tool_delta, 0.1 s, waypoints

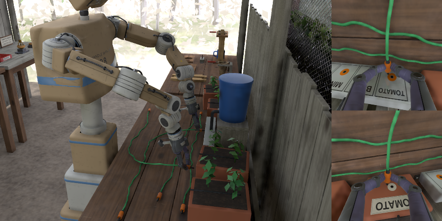R 86 748 1089, 30 95 3, 31 -12 94, 8, tips 0 -10 145, 0 14 146. L 172 768 1455, 28 94 -18, 14 14 98, 7, tips 0 15 145, 0 -8 143. Base. Camera 809, 0 41 91, 100 0 0

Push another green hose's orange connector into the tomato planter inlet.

R500503505498500496492t500513494i500477489 L500498505501500504493t500487494i500516492 B500500500
